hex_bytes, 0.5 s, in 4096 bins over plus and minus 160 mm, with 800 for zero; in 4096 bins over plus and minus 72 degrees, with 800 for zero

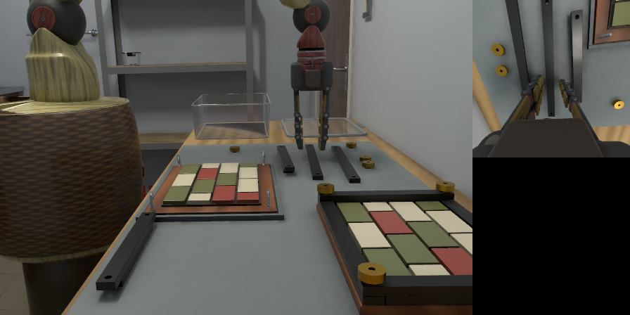R 169 210 996, 1 100 0, -100 1 9, 36. Camera 268, -1 24 97, 100 3 0

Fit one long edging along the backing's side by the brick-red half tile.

8007E288D800800800B9E
